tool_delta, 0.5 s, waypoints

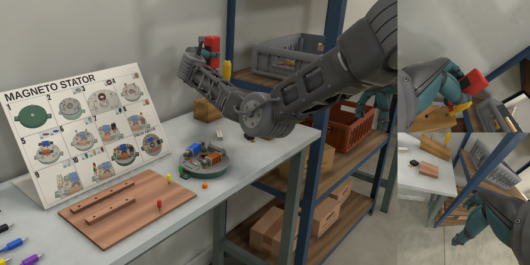R 505 421 1030, 0 100 0, -27 0 96, 86, tips 15 -4 125, 24 97 125, 6 98 125, -10 40 66. L 42 292 1312, 70 10 71, 71 1 -70, 35, tips 16 -20 124, 21 -70 125, 5 -70 125, -13 -70 121. Base. Camera 529, 0 41 91, 100 -1 0

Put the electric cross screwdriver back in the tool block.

R500500500500500500499t500500500i501500500m500500500r500500500 L482501502500500500485t504454481i499525491m500513495r501506499 B500500500
